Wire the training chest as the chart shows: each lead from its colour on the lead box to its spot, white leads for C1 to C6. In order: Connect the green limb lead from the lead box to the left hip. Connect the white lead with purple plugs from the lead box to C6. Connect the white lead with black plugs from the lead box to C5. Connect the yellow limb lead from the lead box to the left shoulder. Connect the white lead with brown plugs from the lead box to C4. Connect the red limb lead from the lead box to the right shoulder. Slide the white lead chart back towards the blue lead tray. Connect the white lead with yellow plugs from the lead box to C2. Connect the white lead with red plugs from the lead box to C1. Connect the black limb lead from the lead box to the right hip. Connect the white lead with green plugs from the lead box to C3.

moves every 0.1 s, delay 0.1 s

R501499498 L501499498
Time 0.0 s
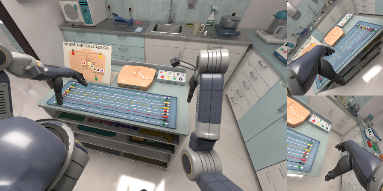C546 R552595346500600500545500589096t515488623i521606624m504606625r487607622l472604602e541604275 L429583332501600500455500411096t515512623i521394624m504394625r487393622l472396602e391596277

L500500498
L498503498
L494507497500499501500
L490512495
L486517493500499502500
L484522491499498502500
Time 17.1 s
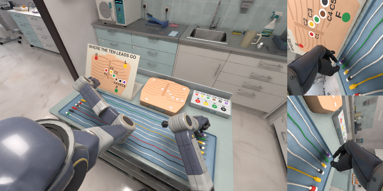C546 R569642319554579473546500589003t515534624i516559625m506544574r490540566l478539560e549632241 L410642400446579528455500411003t515466624i516440625m506457575r490460566l479461559e475615310

R503519498495499489500 L494517500505499511500
R502515498495499489500 L496514499506499511500
R501512499495500490500 L499512498506500510500
R500510499496500492500 L501509498504500509500
R499508499 L501507498502500505500
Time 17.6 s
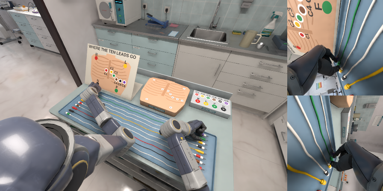C546 R571651319569564465545500589003t515534624i516559625m506544574r490540566l478539560e548632240 L407651400431564534456500410003t515466624i516440625m506457575r490460566l479461559e474623300

R500506498500500499500 L500505498
R500503498 L500503498
hold
Rt501499500 L500502499500500500500
Rt501504500i500497500 Lt500496500i500503500
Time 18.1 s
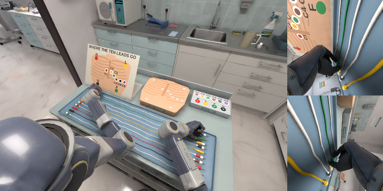C546 R571652319571562465545499589003t514534624i516560625m506544574r490540566l478539560e548632241 L407652401429561535456500410003t515466624i516440625m506457575r490460566l479461559e474625298

Rt501505500i501496500 Lt500495500
L500500499i500504500
R500497499499500500500t501502499i501498499 L500495499t500498499i500502499e504497503
R500491498498500499500m500500498r500500499l501501499 L500489498500500501500t501499499m500500498r500500499l500500499e505497503
R498488494499500498500i500498499r500500498l501501498 L499487494501500503500r500500498
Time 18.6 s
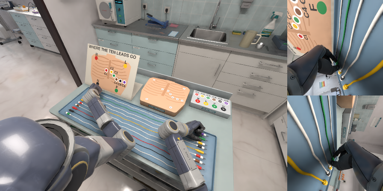C546 R571651319571561464545500589001t515536625i516559625m506544574r490540566l478539560e548632241 L407651400429561535456500410000t514464625i516441625m506457575r490460566l479461559e475624298

R495490489499500498500m500500498 L497489489501500503500m500500497l500500498
R494496485499500498500 L494495486501500502500i500501500r500499498
R494502485499500498500 L493501485501500501500
R497505491 L496505490501500501500
R500506496 L499506497
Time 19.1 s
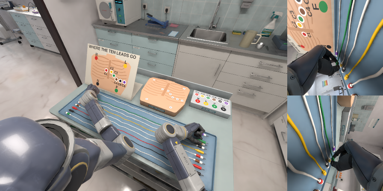C546 R568649313573557464545500589001t515535624i516559625m506544572r491540564l479540558e548633238 L404649395427558536456500410001t515464624i516441625m506456572r490459563l479461557e474627294

R501504499
L500501499t500498500
R500500499
hold
hold
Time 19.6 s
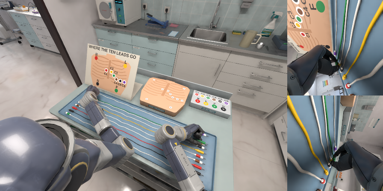C546 R568650313573557463545500589001t515535624i516559625m506544572r491540564l479540558e548633237 L404650395426557536456500410001t515464624i516440625m506456572r490459563l479461557e474628293

hold
hold
hold
R499491500t500504499i500497499m500500499r499501499l500500499 L505489497500500499500t501497499i501504499
R497482502501500501500t501506499i501494499m500500497r499500498l500500498 L511478495499500497500t501494498i501506498m500500498r500500498l500499498
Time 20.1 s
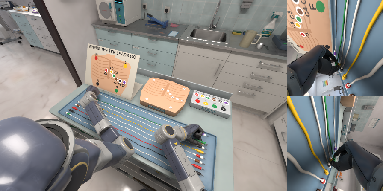C546 R568650313573557463545500589001t515535624i516559625m506544572r491540564l479540558e548633237 L404650394427558536456500410001t514464625i516440625m506456572r490459563l479461557e474628292

R498474506504501506500i501494498r500500497l500500498 L519469493498499493500m500500497r500500497e516490510
R500470508506501510500m500500497r500500497l500500498 L527466491496498488500t501493498m500500497l501499498
R504467511508502511500t501507498i501494498m500500497r500500497l500500498 L534466489495498486500t501492498i501507498m500500497r499500497l501499498
R508468513509502512500m500500497r500501498l500501498 L539468488495498486500t501491497i501508497m500500497l500499498
R511470515509502513500m500500497r500501498l500501498 L542472488495498487500t501489497i502510497m500500497r500499497l500500498e524483507
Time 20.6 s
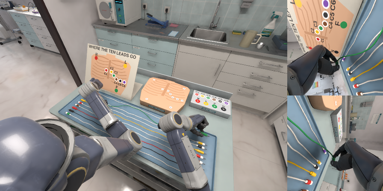C546 R568635318563571468547498588000t515536624i516558625m506544568r490540560l478540555e547631244 L418634390438572531458503409000t515463624i516441625m506456568r490459560l479459554e482623297

R514473517508502512500 L544475488496498487500t501488496i502511496m500500497l500500498e526483505
R516475518508502512500 L546477488496498488500t501487496i502512496m500500497r500499498l500499498e525484502
R519476519509502512500 L547479488495498488500t501487495i501513495m500499498e524484499
R520478520509502513500 L547481488496498488500i502513495m500499498r499499499e523484497
R521481521509502513500 L547483488496498489500r500499499l500500499e523485495
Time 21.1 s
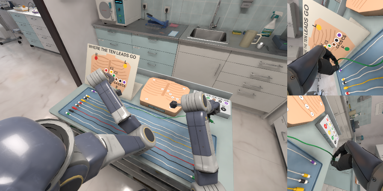C546 R575622329543588479551495586000t515536624i516558625m506544566r490541559l478541553e549625255 L444622383456587523462505408000t515463624i516442625m507455563r490458557l478458552e495615297

R522483521509502512500 L547484488496498489500e522485493
R523484521509502512500 L548485488496498489500e521485492
R523486520509502512500t500508498i501492498m500500499r500501499l500500499 L548487488496499489500t502491497i501509497e520486490
R523488520509501512500t500507498i501493498 L548488488496499489500t501495499i500505499e519486489
R522490519509501512500t500509497i501492497r500501499 L547489488496499488500m500500501r500500501l501500501e518486488
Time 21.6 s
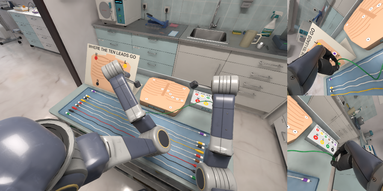C546 R587613342519598493556495583000t515536624i516558625m507544565r490542558l478541553e553616265 L471615377474595515466505406000t515463624i516442625m507455563r490457556l478458551e507607292

R522492518509502512500t501510497i501490497m500500499r500501498l500501499 L547490488496498488500m500500502e517486487
R521495518509502512500t502512496i502489496m500501498 L548491488496498488500t501494498e516487486
R519497517509502512500t502513496i502488496 L548493489496499487500e515487486
R518499515509502512500t502514495i502486495 L548495489495499487500
R517501514509502512500 L547496489495498486500
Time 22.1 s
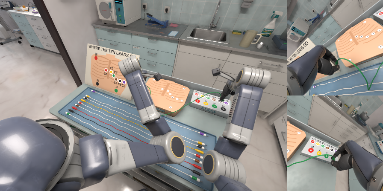C546 R597611353496599509560495580000t514537624i516558625m507545563r490543556l478542551e558609271 L498610370497600507470506405000t515463624i516441625m507455564r490457557l478458552e516600284

R516504512509502512500 L547498489495498485500
R514506510509502512500t502512496i502488496l501500499 L545501490495498484500e510490484
R512509509508502512500t502514495i502486495 L541505491494498483500e509491486
R510512508508502512500t502509497i502491497 L536508492494498483500e506494488
R508514506509502513500t501506498i501494498 L529512495495497482500
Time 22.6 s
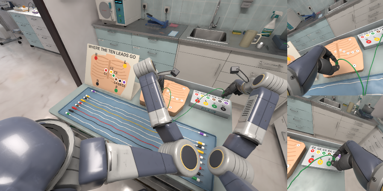C546 R605614361473593525563498577000t514537624i516558625m507545563r490543556l478542551e562606272 L524611365527596496475503403000t515463624i516441625m507455564r490457557l478458552e521595276

R507517504509502512500m500499501r499500501l500500501 L523516496495497482500
R506521503507502510500 L517520496494498483500t501493498i501508497l500501501
R503523503506502508500m500499502l500499502 L512522498495498484500t501494499i501506498
R501523502 L507526499497499490500r500501501
R500522500501500501500 L504528499t501494498e496509496
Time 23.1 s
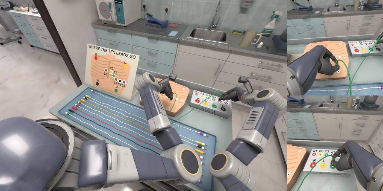C546 R608625364457582538566500575000t515536624i516558625m507544564r489543557l478541552e564609270 L536622363555583489480500402000t515464624i516442625m507455564r490457557l478459552e522596271

R500518499 L501525499
R500513499 L500518499
R499506499 L499509499
R499501499 L499502499
R499499499 L498499500500499500500
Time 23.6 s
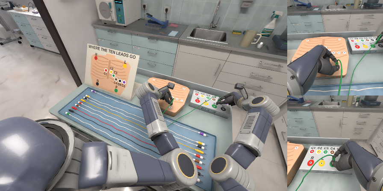C546 R608633364457582538566500575000t515536624i516558625m507544565r489543557l478541553e564612268 L538632363556582488480500402000t515464624i516442625m507455564r490458558l478459553e520600269

hold
L499499499
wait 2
R498499499
R497499499 L498500500
hold
